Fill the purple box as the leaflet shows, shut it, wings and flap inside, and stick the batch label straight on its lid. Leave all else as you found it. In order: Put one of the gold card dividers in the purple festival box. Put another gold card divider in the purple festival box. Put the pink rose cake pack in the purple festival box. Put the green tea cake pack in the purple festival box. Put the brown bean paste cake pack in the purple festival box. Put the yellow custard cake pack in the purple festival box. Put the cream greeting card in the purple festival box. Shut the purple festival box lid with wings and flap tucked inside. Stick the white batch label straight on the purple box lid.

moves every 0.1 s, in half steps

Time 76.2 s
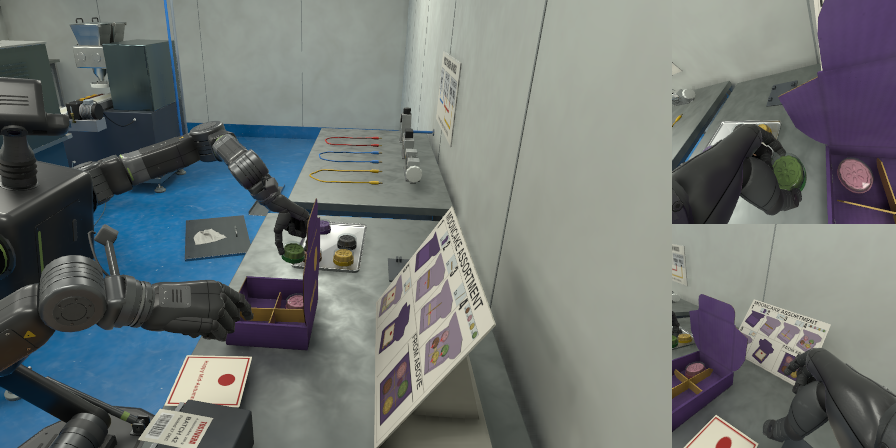C525 R463612397522585547594469511048t515504625i515590626m506544574r490541566l479539560e363612346 L482636502502598479412492453034t515487625i515421626m506455564r489458557l478459552e419589574

L478492378498482492500e541484395
L482496378497482491500e534488390
L486500379495482489500e529494384
L494502379492482487500e522500384
L499508385492484487500e515508387
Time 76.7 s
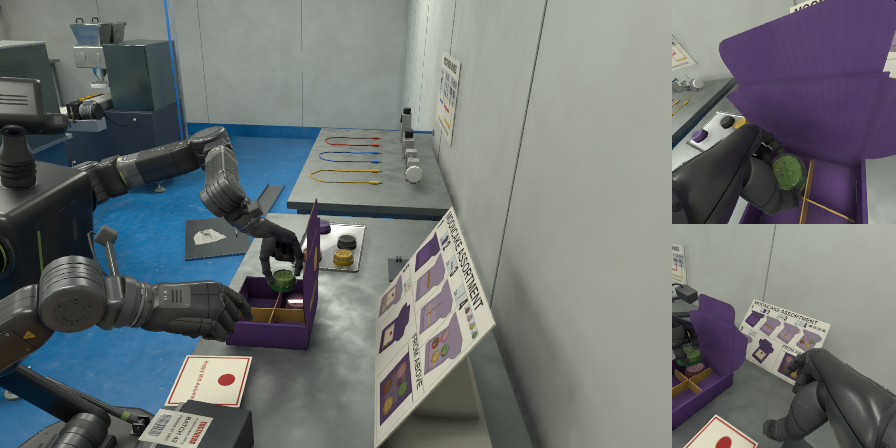C525 R463613397522585547595469511048t515504625i515590626m506544574r490541566l479539560e363612346 L479637471515596476420497440034t515487625i515421626m506455564r489458557l478459552e427586546

L511512406492488487500
L517518429494492488500
L517522461
L513518485
L508510498
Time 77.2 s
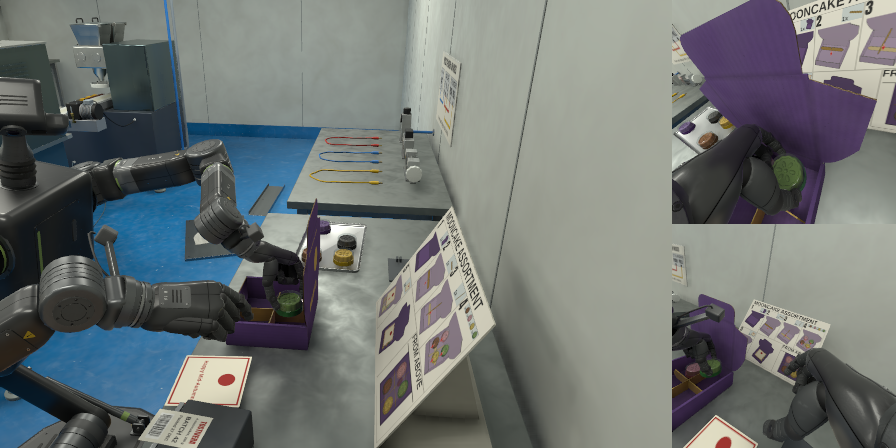C525 R463612397522585547594469511048t515504625i515590626m506544574r490541566l479539560e363612346 L484641458522594474423500436034t515487625i515421626m506455564r489458557l478459552e429591529

hold
hold
L496496502500498500500
hold
hold
L499506502
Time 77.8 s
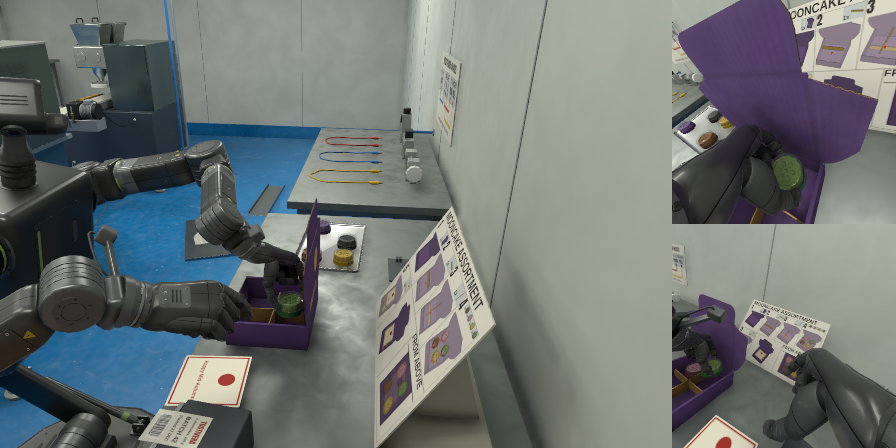C525 R463612397522585547594469511048t515504625i515590626m506544574r490541566l479539560e363612346 L484642458522594474424500435034t515487625i515421626m506455564r489458557l478459552e429591529

L498516503
L498530503
L498536503
L499540502t502492499e502518497
L497538501
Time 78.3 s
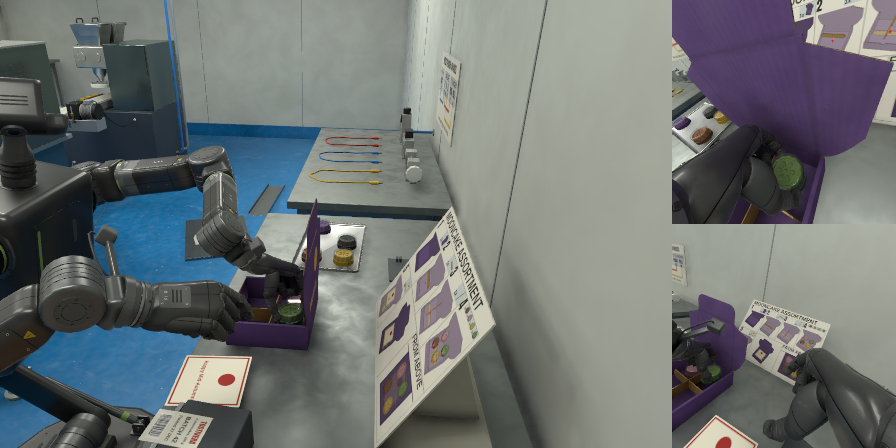C525 R463612397522585547594469511048t515504625i515590626m506544574r490541566l479539560e363612346 L484649458522594474424500435034t515487625i515421626m506455564r489458557l478459552e430595529

L497536501
L499532502
L498526503
L498516503t499494499i500506499
L498506503t500498500i500502500
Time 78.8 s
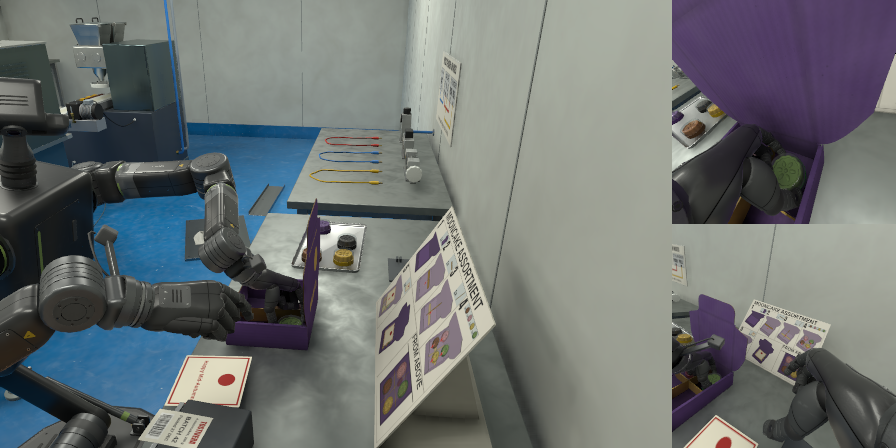C525 R463612397522585547594469511048t515504625i515590626m506544574r490541566l479539560e363612346 L484657458522594474424500435034t516487624i515421626m506455564r489458557l478459552e430599528

Lt500501500i500499500
Li500499500
Lt500502500i500498500
L499498502t500502500i500497500
Lt500502500
Lt500501500m500501503r500500502l500500502
Lm500501506r500501504l501502503
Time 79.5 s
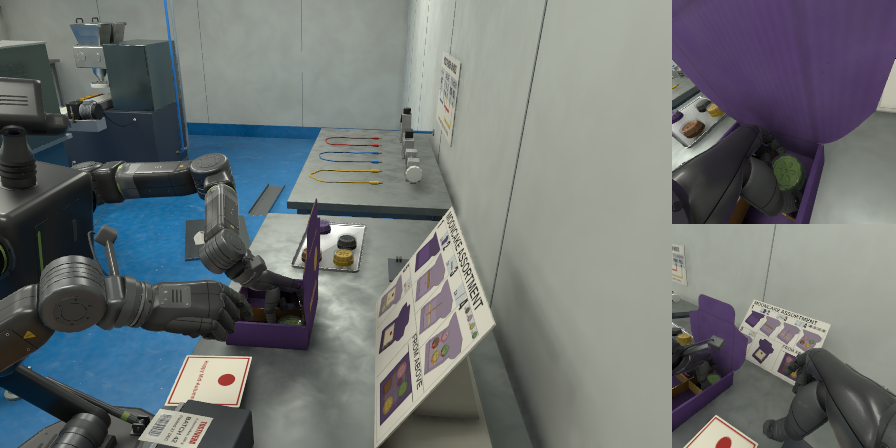C525 R463612397522585547594469511048t515504625i515590626m506544574r490541566l479539560e363612346 L484658458522594474424500435039t516490624i515417626m506456565r490458558l478459553e430599528

Lt499500500m500501507l500501503
Lm500500506r501503504l501502503
Lm500500504r501502503l501501503
Lm500500503r500501503l501501503
hold
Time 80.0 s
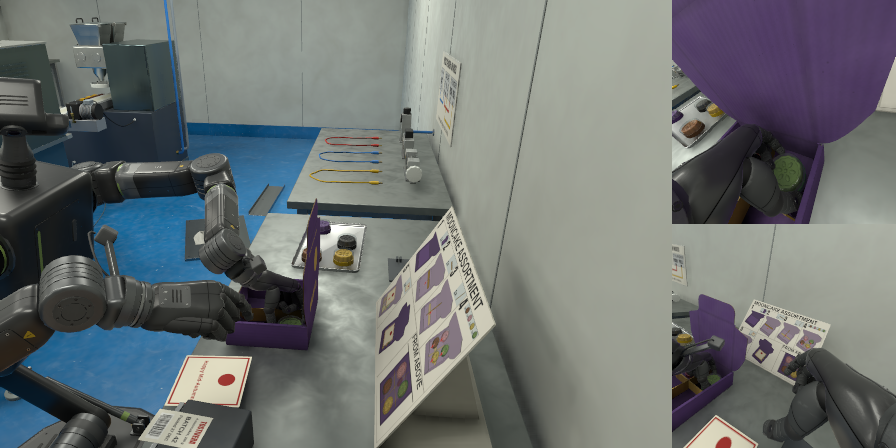C525 R463612397522585547594469511048t515504625i515590626m506544574r490541566l479539560e363612346 L484658458522594474424500435038t515490624i515417626m506457574r490461564l479461558e430599528

hold
Lr500499501l500500501
L497496505r500499501
Lr500499501
L499496504
Lr500500501
hold
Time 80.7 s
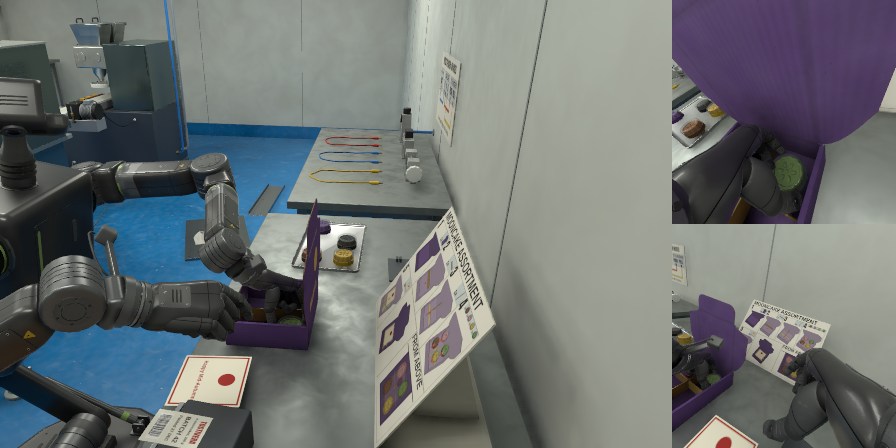C525 R463612397522585547594469511048t515504625i515590626m506544574r490541566l479539560e363612346 L484657458522594474424500435039t515490624i515417626m506457574r490460566l479461559e430599529

hold
L496488502
L496474502
L498452503
L496436502e494464501
L490424508499502502500e493454507
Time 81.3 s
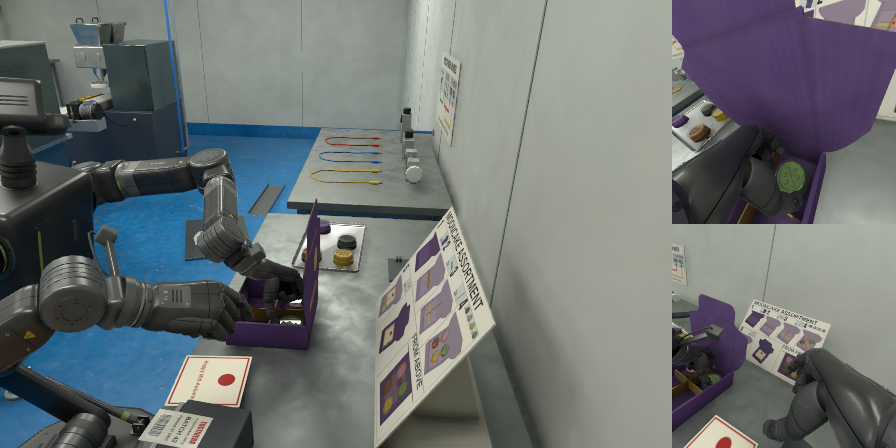C525 R463612397522585547594469511048t515504625i515590626m506544574r490541566l479539560e363612346 L484650458522594474424500435039t515490624i515417626m506457574r490460566l479461559e430595529

L480424518501502506500t500503500i500497500
L473436547504506512500t500507500i500493500
L471456574508514520500t500506500
L478476606511522527500
L485488623511528530500e486494609
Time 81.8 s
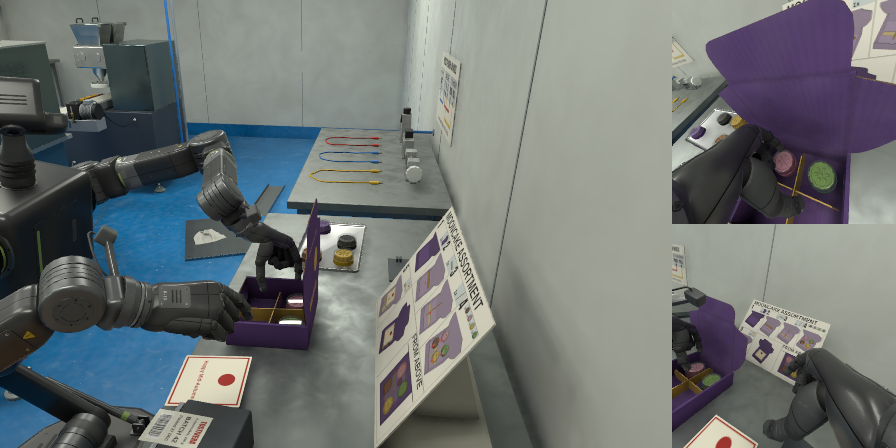C525 R463612397522585547594469511048t515504625i515590626m506544574r490541566l479539560e363612346 L478637471508597477419493442048t515496624i515410626m506457574r490460566l479461559e428587543

L494494632511532527500e479498612
L502496630512536521500e473500603
L512500630515540513500
L522500627517542507500
L527506626520542499500
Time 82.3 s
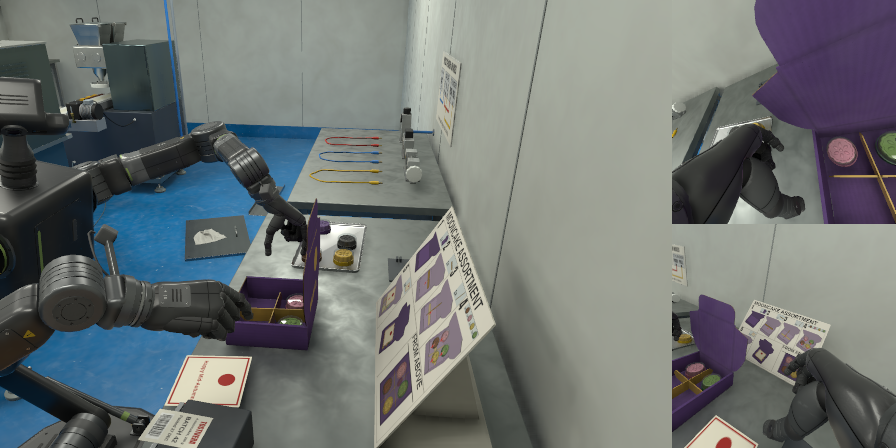C525 R463612397523585547594469511048t515504625i515590626m506544574r490541566l479539560e363612346 L478636504487599490406485469048t515497624i515410626m506457574r490460566l479461559e421588570

L534508623525542493500e465510568
L538510618530542489500e465504558
L540510615533540487500
L534516602533534487500
L528526583531528487500
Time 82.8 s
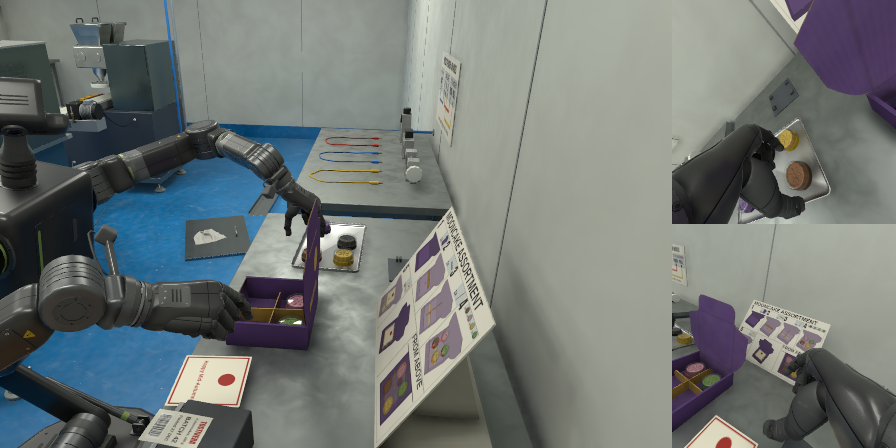C525 R463612397523585547594469511048t515504625i515590626m506544574r490541566l479539560e363612346 L488639535496598519400496500048t515497624i515410626m506457574r490460566l479461559e412591585

L518528549518518491500
L507524525509508494500
L500514507504502498500
hold
L498498499500500500500
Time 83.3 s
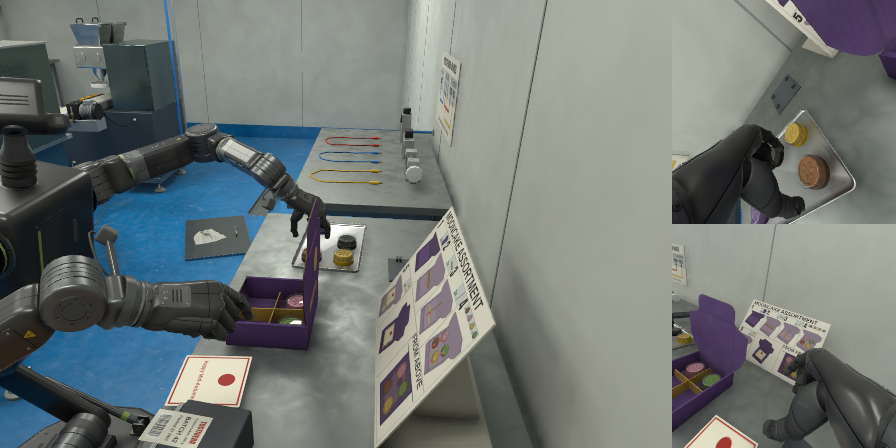C525 R463612397522585547594469511048t515504625i515590626m506544574r490541566l479539560e363612346 L491645542502596528400500508048t515497624i515410626m506457574r490460566l479461559e410594588

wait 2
L499498502
hold
L499506502
L499516502t500497500i500501500
L499530502t500496500i500503500
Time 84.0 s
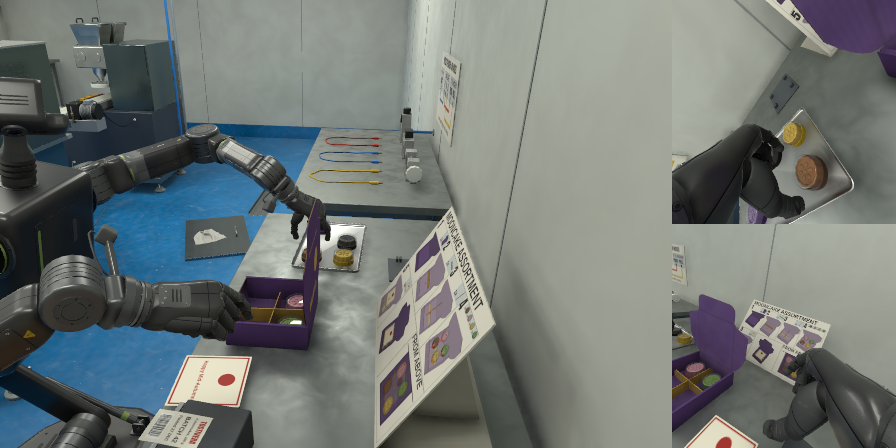C525 R463612397522585547594469511048t515504625i515590626m506544574r490541566l479539560e363612346 L491647541502596528400500508047t515495624i515410626m506457574r490460566l479461559e411595588

L497538501
L497542501i500501500
L499538502t501493500i501506500m500500498r500499498l500499498e504510498
L499530502t500499500i501500500m500499500r500499500l500499500
L497518501t500495500i500505500m500500499r500500499l500500499
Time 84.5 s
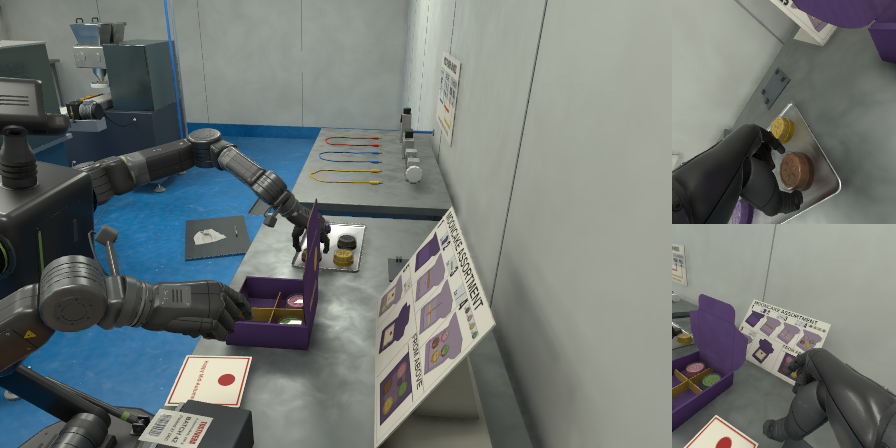C525 R463612397522585547594469511048t515504625i515590626m506544574r490541566l479539560e363612346 L491656542502596528400500508039t515490624i516415626m506456573r490459565l478461559e411598588

Lt500503500i500498500m500500501r500500501l501500501
Lt500503500
Lr500500501
L499498502t500496500i500505500
Li500509500
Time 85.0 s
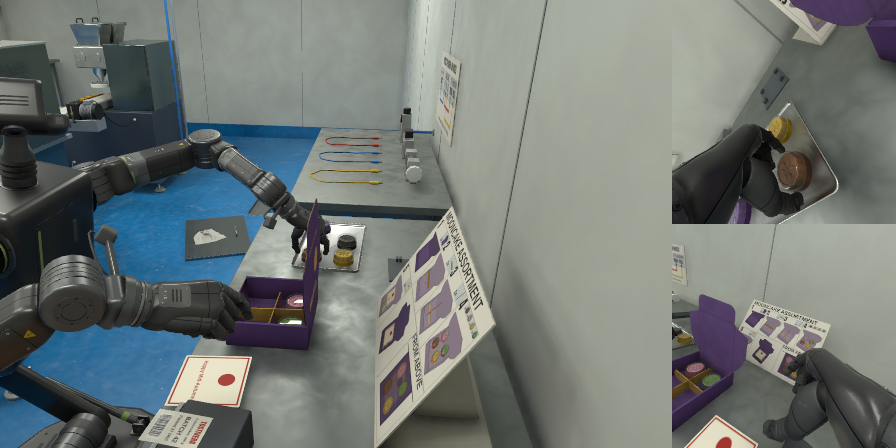C525 R463612397522585547594469511048t515504625i515590626m506544574r490541566l479539560e363612346 L491657541502596528400500508039t515490624i515417626m506456574r490460566l479461559e411599588

Li500504500
Lt500496500i500504500
Lt500498500
Lt500494500i500508499m500500498r500500497l500500498
L499494502m500500497
L499484502t500492499i500508499m500500497r500500497l500500497
L499466502i501507499m500500497r500500497
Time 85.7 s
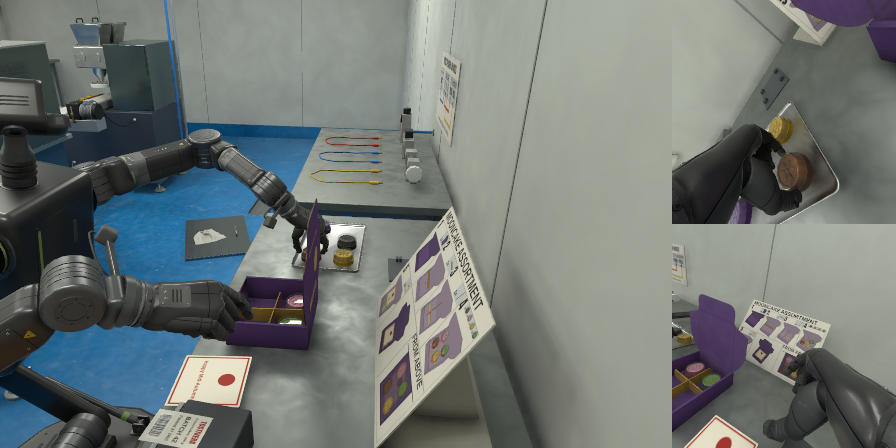C525 R463612397522585547594469511048t515504625i515590626m506544574r490541566l479539560e363612346 L491656541502596528400500508033t515488625i515422625m506456571r490460563l479461557e411598588

L497442501t501492499m500500497r500500497l501500498
L497434501m500500497r500500497l501499498
L497442501
L499462502m500500497r500499497l500500498
hold
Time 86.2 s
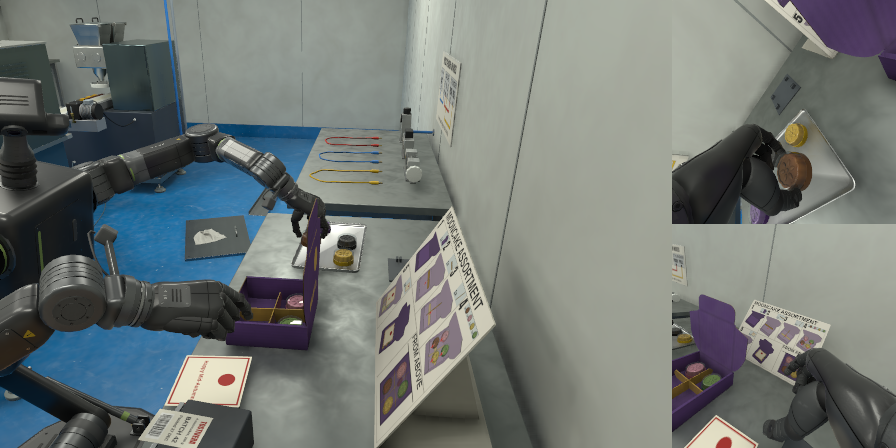C525 R463612397522585547594469511048t515504625i515590626m506544574r490541566l479539560e363612346 L491644541502596528400500508032t515487624i515422625m506456567r490459560l479460554e410594588

Lt500493499m500499497l500499498
hold
Lr499499499l500499499
L497496501
L491494492492502504500
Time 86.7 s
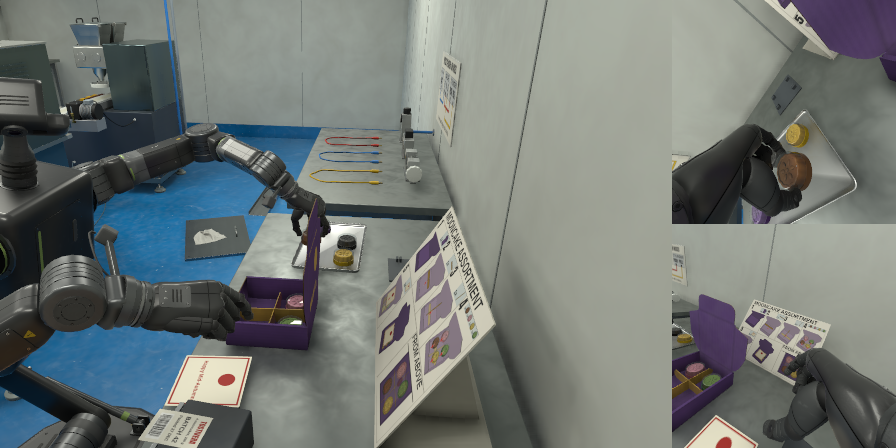C525 R463612397522585547594469511048t515504625i515590626m506544574r490541566l479539560e363612346 L491643541502596528400500508033t515486624i515422625m506455564r490458557l478459552e411594588

L482490480486502510500e498490499
L468484461475502519500
L459476443465500527500
L452476425462496534500
L451476415466488539500
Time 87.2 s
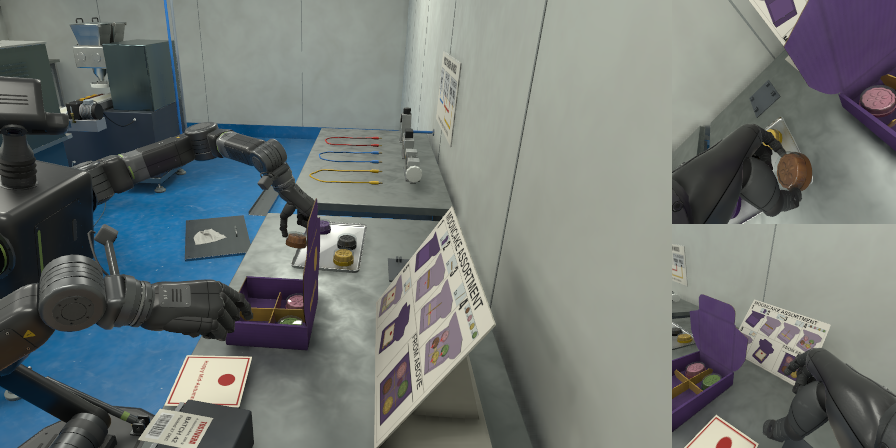C525 R463612397522585547594469511048t515504625i515590626m506544574r490541566l479539560e363612346 L481639527481598502402481510033t515486624i515422625m506455564r490458557l478459552e411593587

L453478407474478541500
L454478401484468540500e538476434
L457480400499460533500
L462482401512456525500
L466488408524454511500
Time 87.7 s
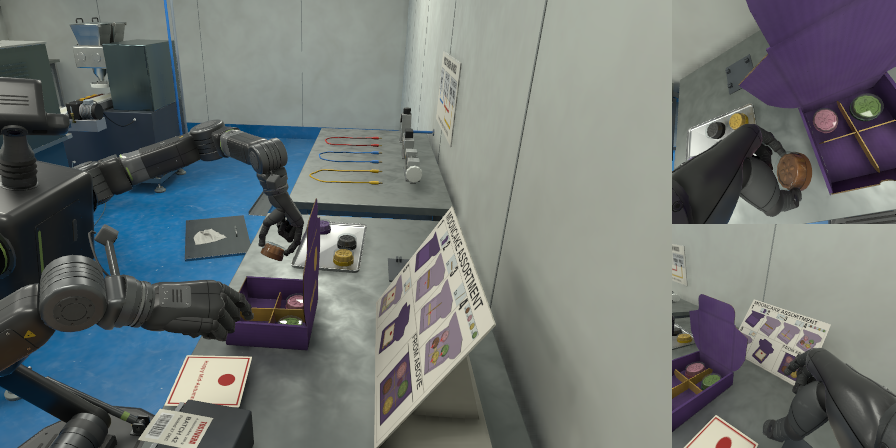C525 R463612397522585547594469511048t515504625i515590626m506544574r490541566l479539560e363612346 L470635501457589487413455481033t515486624i515422625m506455564r490458557l478459552e421587569

L471492419532456500500
L474496431537460489500
L478500441539464483500e513466393
L479506449540470477500e503468393
L481508458541474472500
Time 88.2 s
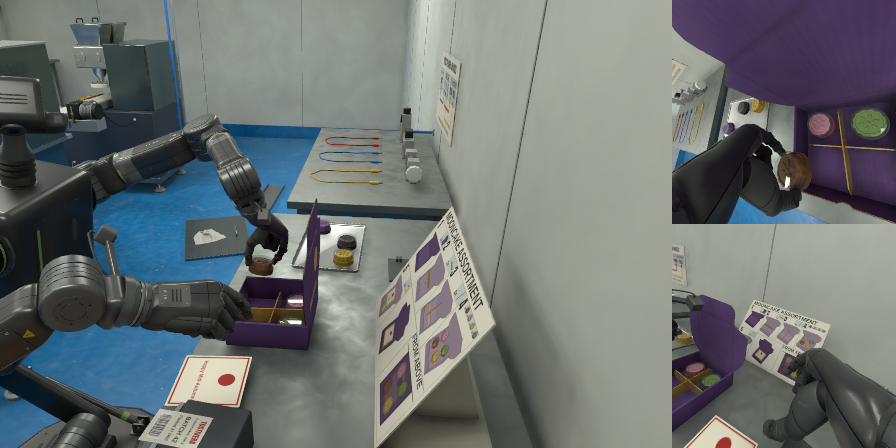C525 R463612397522585547594469511048t515504625i515590626m506544574r490541566l479539560e363612346 L465636486470595506421479443033t515486624i515422625m506455564r490458557l478459552e425578543

L484518467537480475500
L488522475529484479500
L492526487516490487500
L496522495
L497512501501498498500
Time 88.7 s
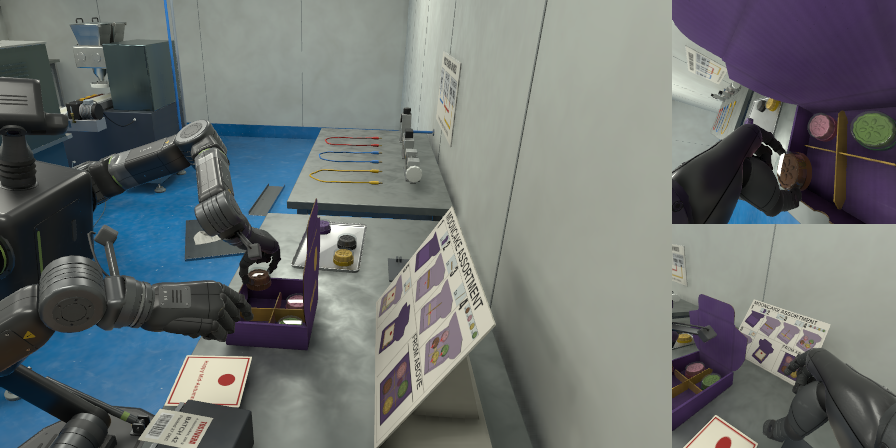C525 R463612397522585547594469511048t515504625i515590626m506544574r490541566l479539560e363612346 L464641481481596520426500433033t515486624i515422625m506455564r490458557l478459552e425579528

hold
hold
hold
L499504502
L498514503
L498528503
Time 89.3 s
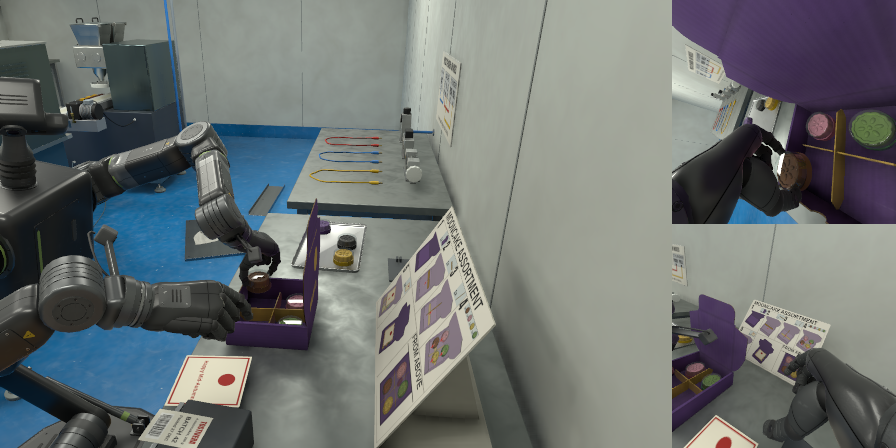C525 R463612397522585547594469511048t515504625i515590626m506544574r490541566l479539560e363612346 L464643481481596521426500433033t515486624i515422625m506455564r490458557l478459552e426580527

L498538503
L498542503
L498540503
L499538502e504516491
L499534502
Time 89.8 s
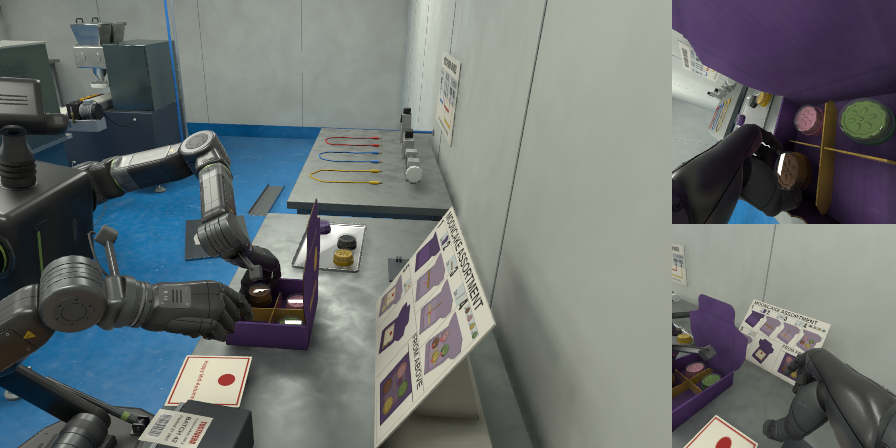C525 R463612397522585547594469511048t515504625i515590626m506544574r490541566l479539560e363612346 L464653482481596521426500433033t515486624i515422625m506455564r490458557l478459552e427586527

L499524502
L499514502t500495500i500506500
L499506502t500498500i500502500
Lt500501500i500499500
Lt500501500
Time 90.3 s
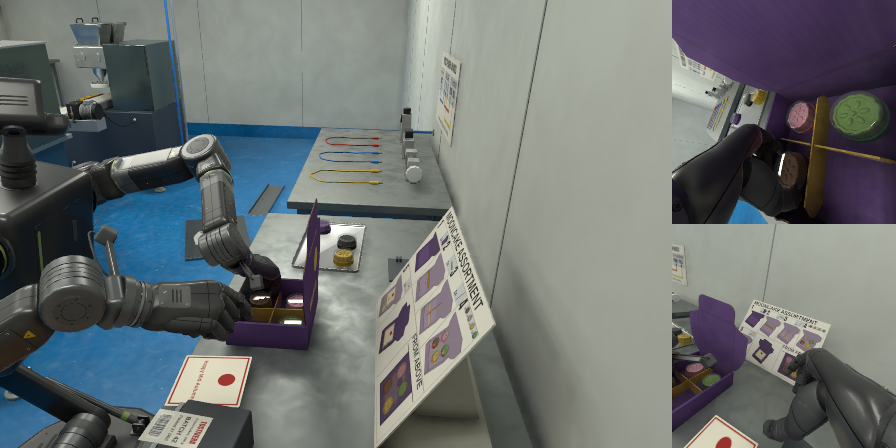C525 R463612397522585547594469511048t515504625i515590626m506544574r490541566l479539560e363612346 L464657481481596521426500433034t515487624i515421625m506455564r490458557l478459552e428587526

Lt500502500i500498500
Lt500502500i500498500
Lt500503500i500497500
Lt500501500m500501502r500500502l500500502
Lm500501505
Li500499500m500501507r500501506l500502505
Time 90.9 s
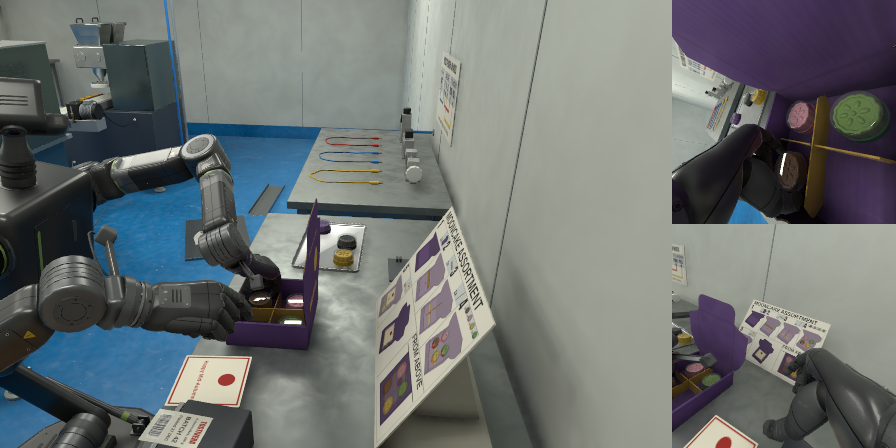C525 R463612397522585547594469511048t515504625i515590626m506544574r490541566l479539560e363612346 L464657481481596521426500433038t515490624i515417625m506456568r490458559l478459554e428587526

Lm500500506
Lm500500505r500500504l500500503
Lr500500502l501500502
Lr500500502
L498494503
L498484503l500500501
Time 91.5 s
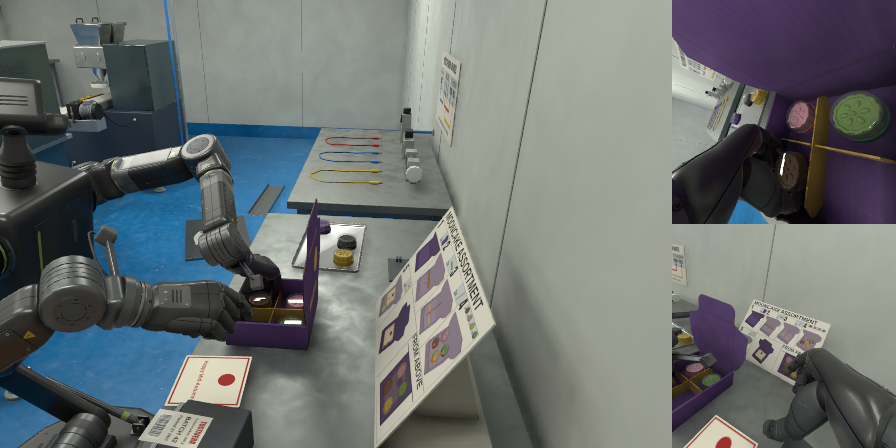C525 R463612397522585547594469511048t515504625i515590626m506544574r490541566l479539560e363612346 L464657481481596521426500433038t515490624i515417625m506457574r490459565l479461559e428587526

L499468502r500501501
L497448501
L499434504
L502422508497500501500
L512428525491504503500t500505500i500494500e489464534
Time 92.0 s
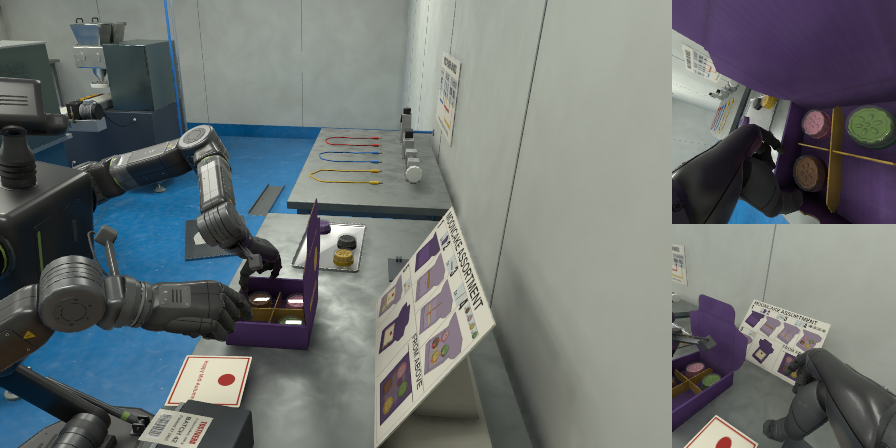C525 R463612397522585547594469511048t515504625i515590626m506544574r490541566l479539560e363612346 L464645482481596520426500433038t515490624i515417625m506457574r490460566l478461559e426581528

L527444553483508507500t500507500i500493500e491470569
L543466578474512509500
L555484596468514507500
L564496605466518503500
L569500604470520498500
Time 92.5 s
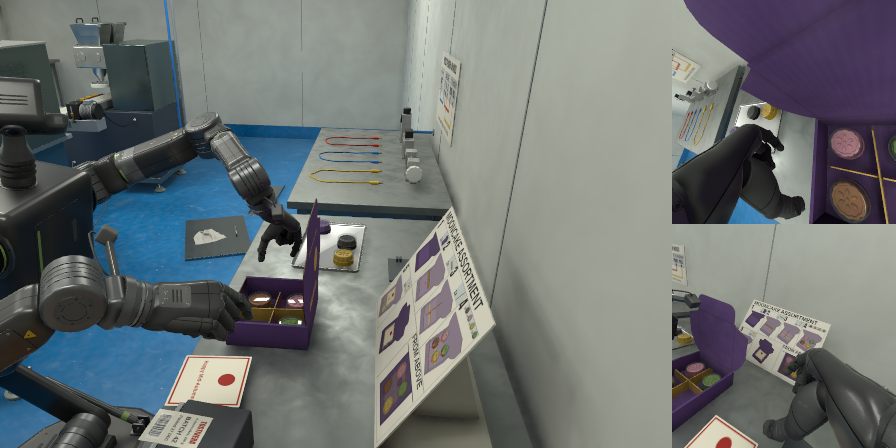C525 R463612397522585547594469511048t515504625i515590626m506544574r490541566l479539560e363612346 L475637500477597501420482443048t515497624i515410625m506457574r490460566l478461559e424580553

L574500597475522495500e480524593
L577500589478524490500
L577502585481526485500
L580506584485526480500
L580506582489524478500
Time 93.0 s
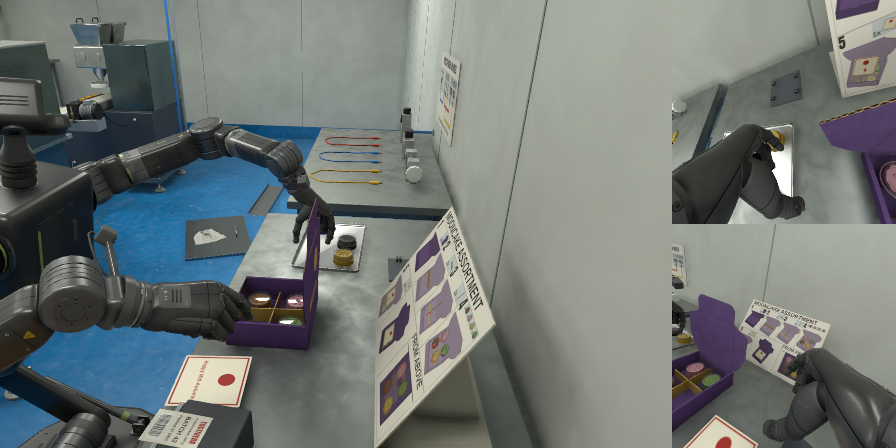C525 R463612397522585547594469511048t515504625i515590626m506544574r490541566l479539560e363612346 L495638522485598487408481465048t515497624i515410625m506457574r490460566l478461559e419587572

L579506579491522474500
L570510570494520474500e491528528
L558520560495516475500
L541526543498512482500
L521528522500506490500
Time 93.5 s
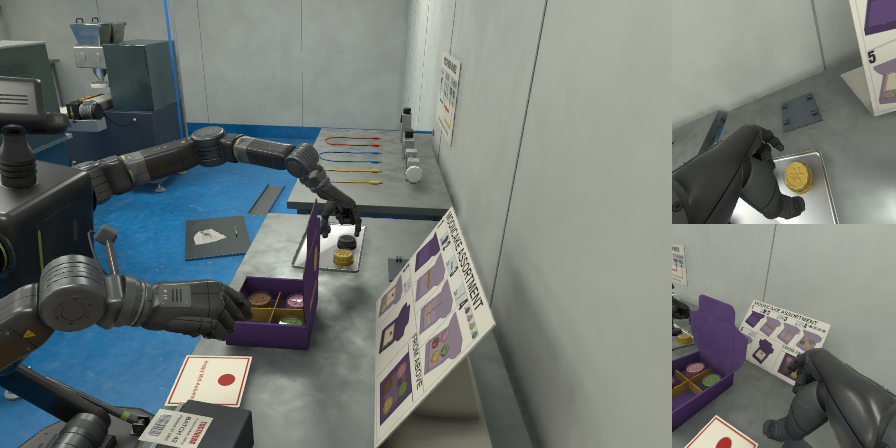C525 R463612397522585547594469511048t515504625i515590626m506544574r490541566l479539560e363612346 L512642538501599483402498481048t515497624i515410625m506457574r490460566l478461559e417595579

L507518507499502494500
hold
hold
hold
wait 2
L498498499
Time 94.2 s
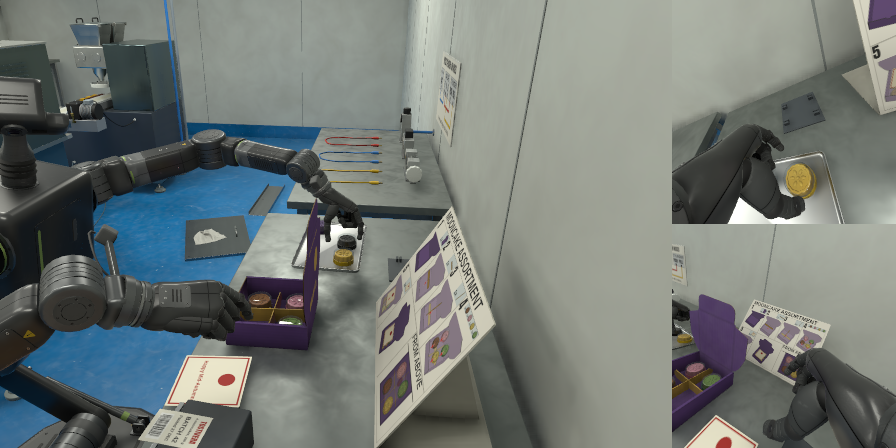C525 R463612397522585547594469511048t515504625i515590626m506544574r490541566l479539560e363612346 L513645539503598483402500482048t515497624i515410625m506457574r490460566l478461559e417597580

L498498499
hold
hold
L499506502
L499516502t500496500i500503500
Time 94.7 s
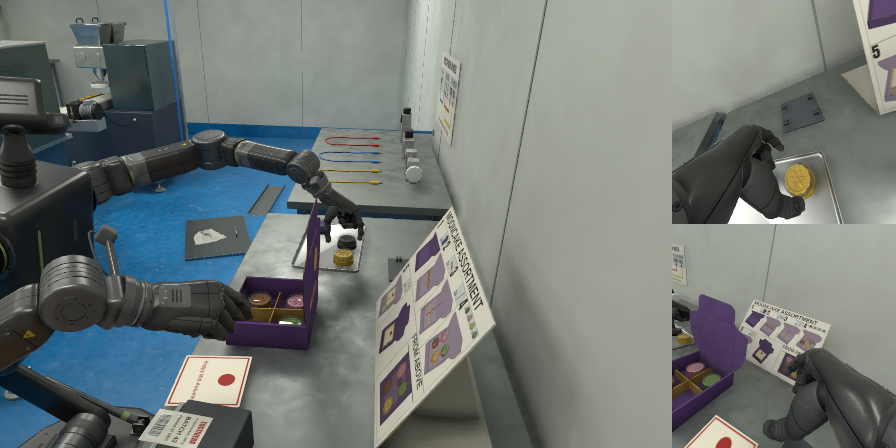C525 R463612397522585547594469511048t515504625i515590626m506544574r490541566l479539560e363612346 L514646539503598483402500482048t515497624i515410625m506457574r490460566l478461559e417597580

L497530501t500495500i500504500
L497540501t500491500i500508500m500500497r500500497l501500498
L499542502t500498500i500502500m500500501r500499500l501500500
L499538502t500501500i500499500m500500501r500500501
L497528501
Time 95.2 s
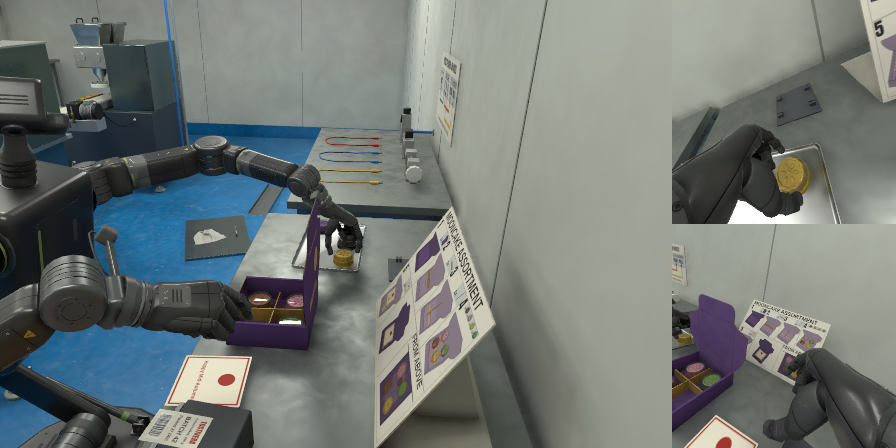C525 R463612397522585547594469511048t515504625i515590626m506544574r490541566l479539560e363612346 L514655539503599483402500482041t515492624i515414625m506457574r490460566l479461559e418601580

L497518501
hold
L499500502
hold
Lt500495500i500505500
hold
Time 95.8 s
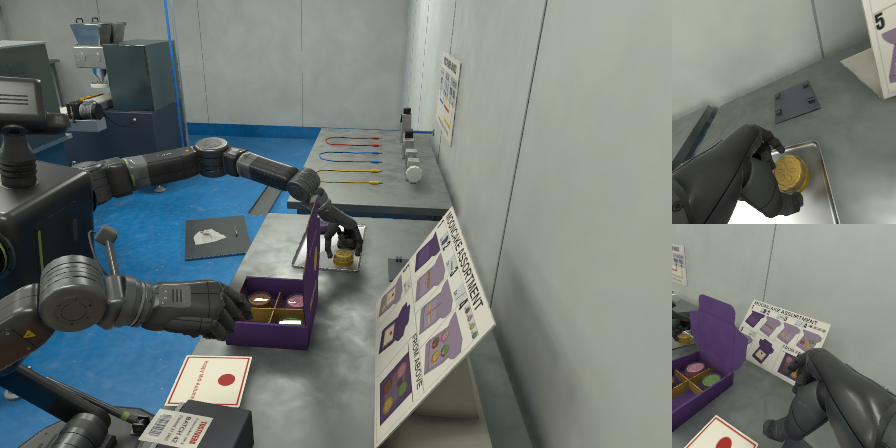C525 R463612397522585547594469511048t515504625i515590626m506544574r490541566l479539560e363612346 L514657539503598483402500482039t515490624i515416625m506457574r490460566l479461559e418603580

Lt500495500i500505500
Lt500496500i500505500
Li500505500
Lt500501500i500501500
Lt500496500i500504500m500500499r500500499l500500499
Lt501493500i501506500m500500497r500500497l500500497
L497494501
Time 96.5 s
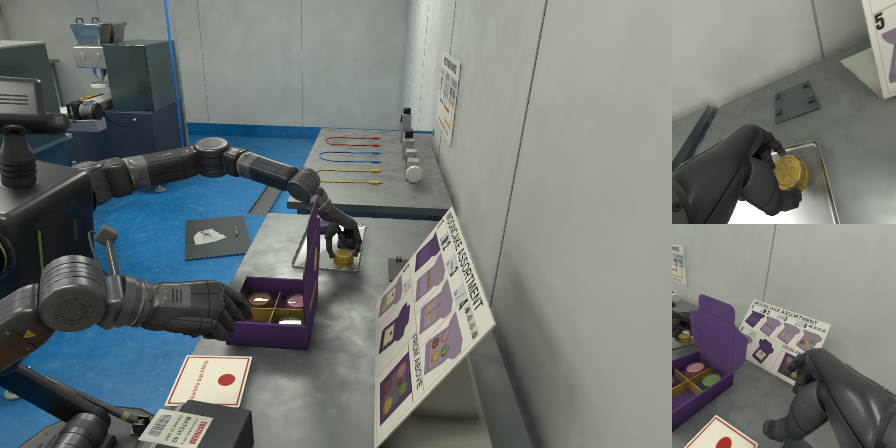C525 R463612397522585547594469511048t515504625i515590626m506544574r490541566l479539560e363612346 L514657539503598483402500482033t515487624i515421626m506456572r490460564l479460557e418603580

L497484501t500492499i500508499m500500497r500500497e502488497
L499466502t500492499i500508499m500500497r500500497l501499498
L499444502m500500497l501499498
L497436501m500500497r500500497l500499498
L496442502
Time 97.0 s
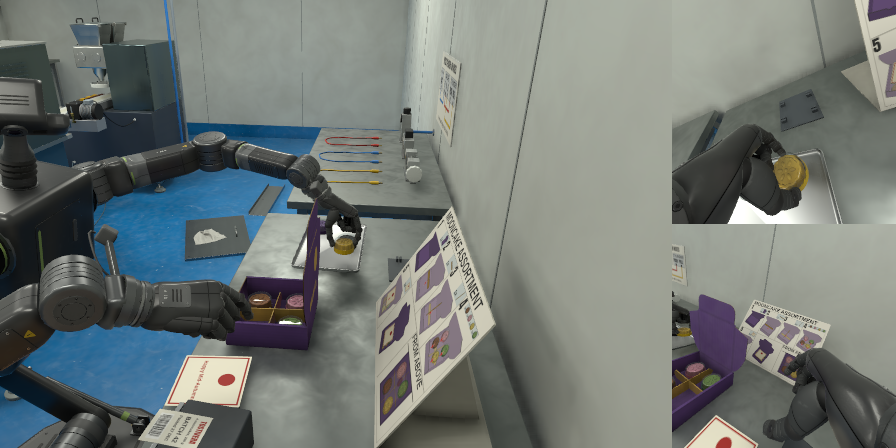C525 R463612397522585547594469511048t515504625i515590626m506544574r490541566l479539560e363612346 L513647538503598483402500482031t515486624i515422625m506456568r490460560l479459554e417598580

L499462502m500500497r500499498l500500498
L499482502
hold
Lm500499499r500499499l500499499
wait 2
Lr500499499
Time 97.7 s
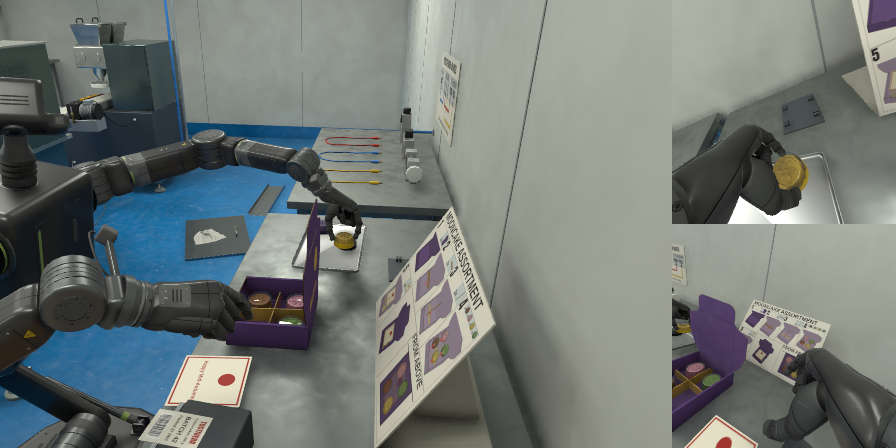C525 R463612397522585547594469511048t515504625i515590626m506544574r490541566l479539560e363612346 L513644539503598483402500482032t515485624i515422625m506455565r490459558l478458552e417597580

L492496494499502502500
L480494484499506502500
L458488466499514504500
L435484446497522508500e487486515
L419480427495530511500e484482516
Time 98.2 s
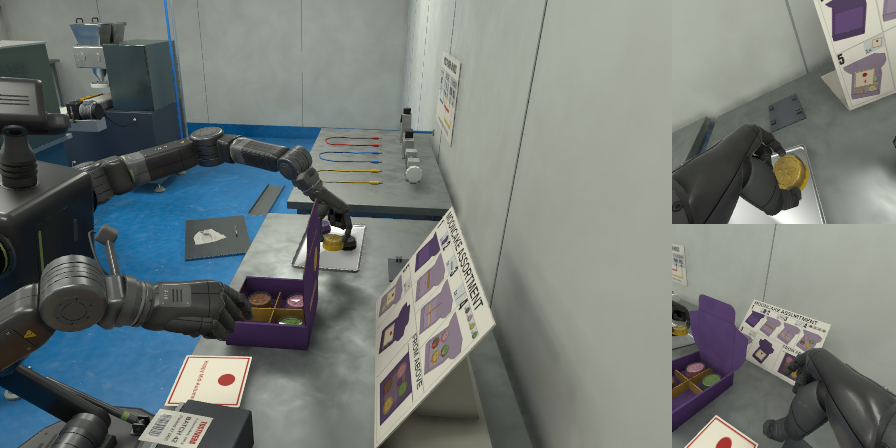C525 R463612397522585547594469511048t515504625i515590626m506544574r490541566l479539560e363612346 L504642530497598481400496493032t515485624i515422625m506455565r490458557l478458552e415595582

L412482420496532509500
L408482412497536508500
L409482410497538505500
L414482407498538503500
L423484403499538502500e511488481
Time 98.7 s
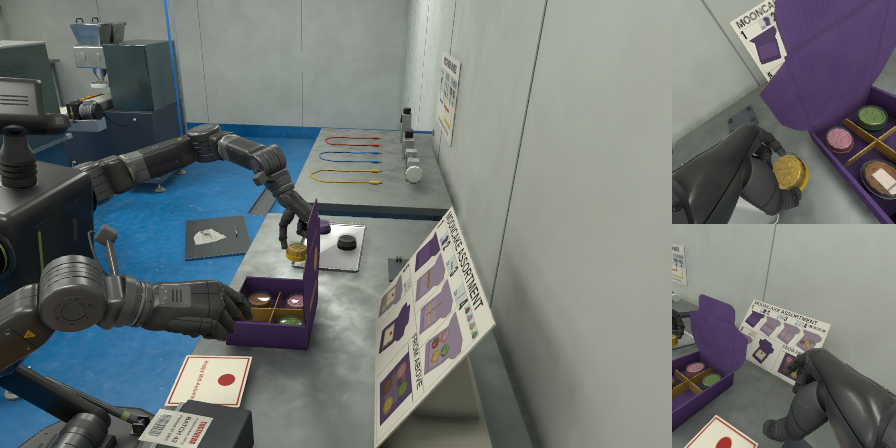C525 R463612397522585547594469511048t515504625i515590626m506544574r490541566l479539560e363612346 L482638508487598482403492524032t515485624i515422625m506455565r490458557l478458552e413593584

L430488393498540499500e521488466
L438490389501542496500e527488453
L446496388501540496500e532496447
L453494388499540494500e534500441
L458500391497538493500t499493499e534506436
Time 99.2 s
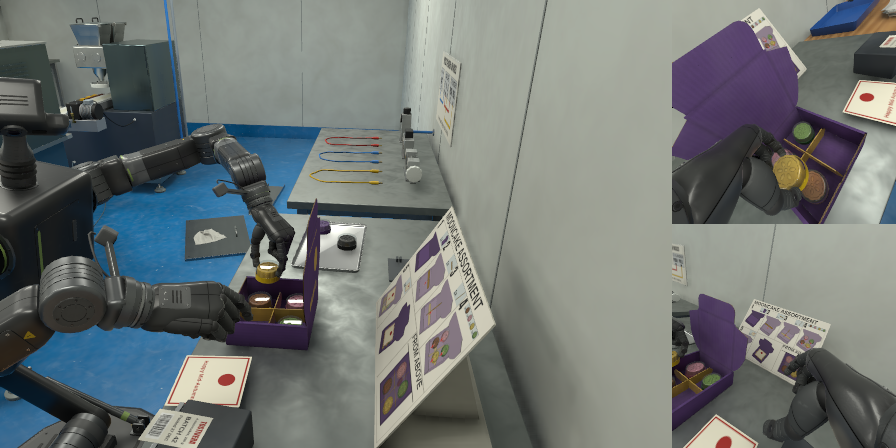C525 R463613397522585547595469511048t515504625i515590626m506544574r490541566l479539560e363612346 L468637480485598488417495556032t515485624i515422625m506455565r490458557l478458552e420591573

L465498393496536492500e530504436
L468506402496532495500
L474514421496526495500
L482520449498518496500
L491520474
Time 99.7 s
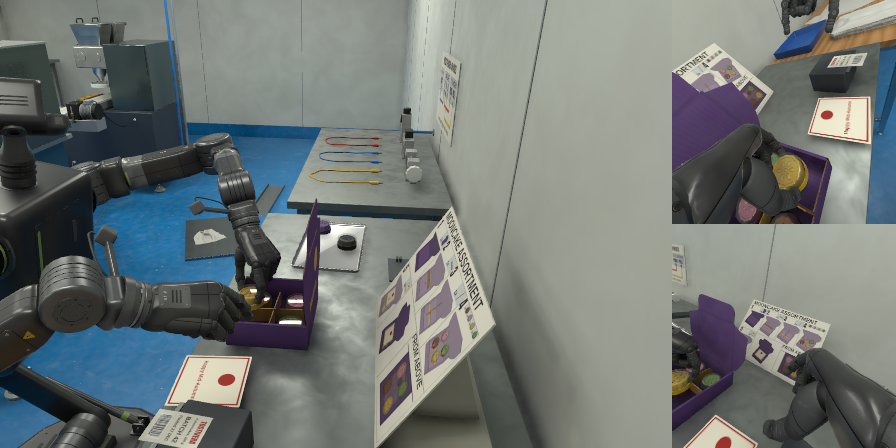C525 R463612397522585547594469511048t515504625i515590626m506544574r490541566l479539560e363612346 L462640459487599489432499574032t514485624i515422625m506455565r490458557l478458552e426593558

L497514493498502499500
hold
hold
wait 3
L498498503
L498498506
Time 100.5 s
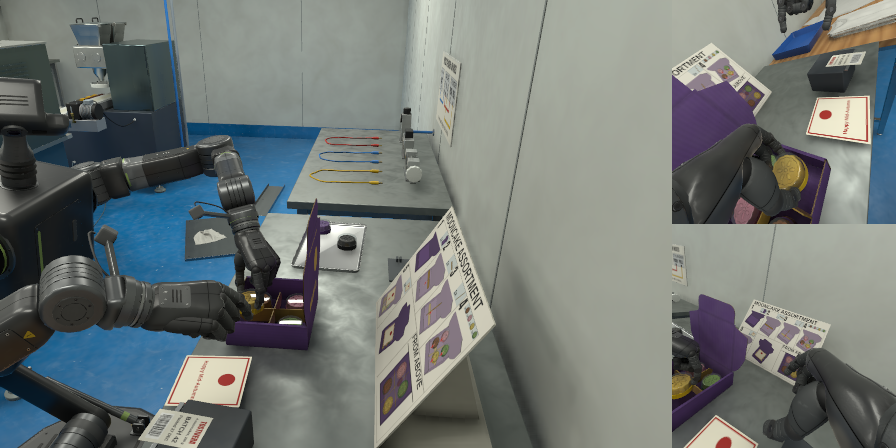C525 R463612397522585547594469511048t515504625i515590626m506544574r490541566l479539560e363612346 L462642459487599489432500574032t514485624i515422625m506455565r490458557l478458552e427595558

hold
hold
hold
L499504502
L499514502
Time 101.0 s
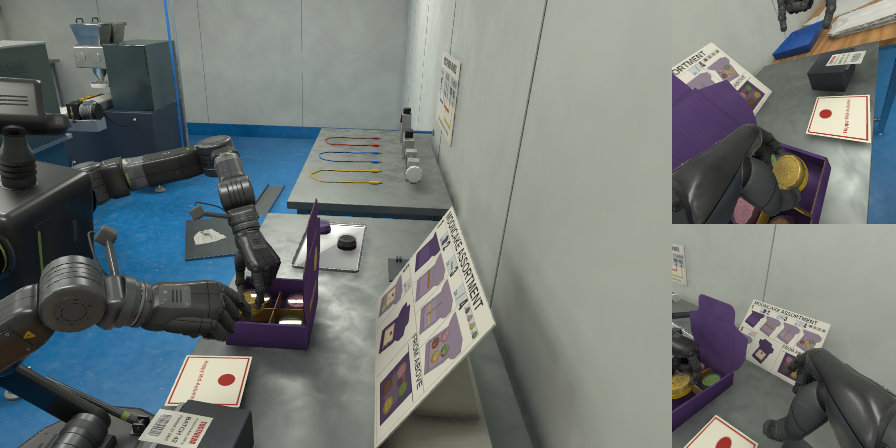C525 R463612397522585547594469511048t515504625i515590626m506544574r490541566l479539560e363612346 L462642459487599489432500574032t514485624i515422625m506455565r490458557l478458552e427595558

L499528502
L499538502e502514501
L498540503
L498540503
L496538502t501493500
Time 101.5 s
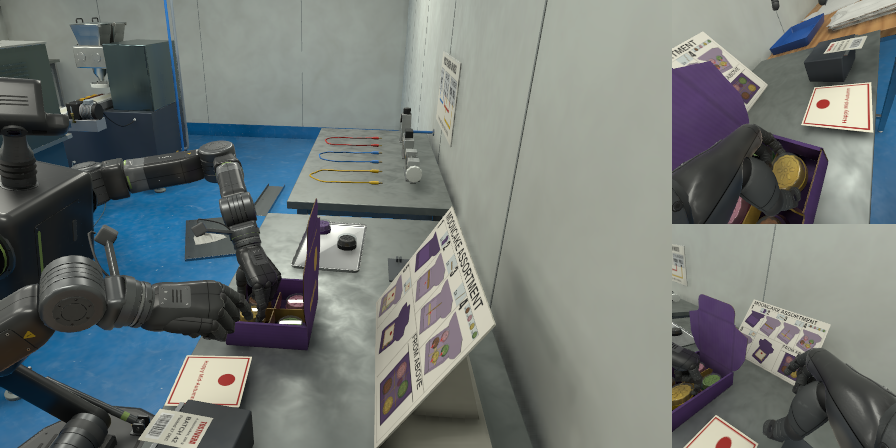C525 R463612397522585547594469511048t515504625i515590626m506544574r490541566l479539560e363612346 L462652459487599489432500574032t514485624i515422625m506455565r490458557l478458552e427599558

L497534501
L497524501
L499516502t501495500i501506500
Lt500498500i500502500
Lt500501500i500499500
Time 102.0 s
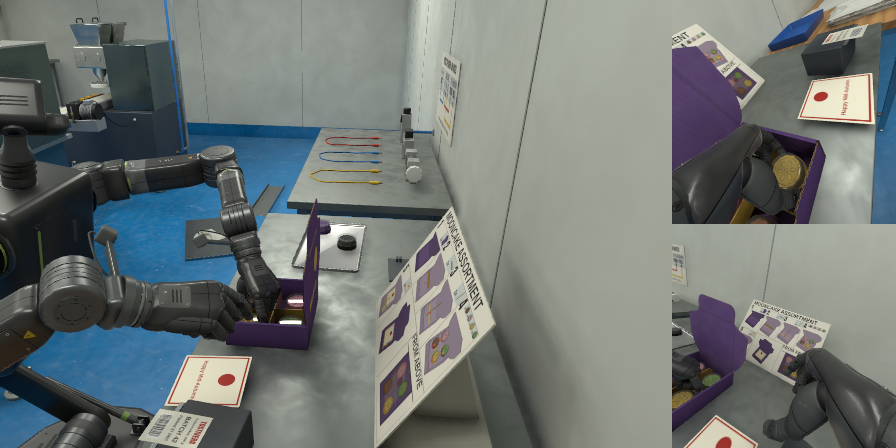C525 R463612397522585547594469511048t515504625i515590626m506544574r490541566l479539560e363612346 L462658459487599489432500574033t515486625i515421626m506455565r490458557l478458552e428602558

Li500499500
Lt500502500i500498500
Lt500502500i500498500
Lt500503500i500497500
Li500497500m500500502r500501502l500501501
Lm500501505r500501504
Lm500500506l501502503
Lm500500506l501502504
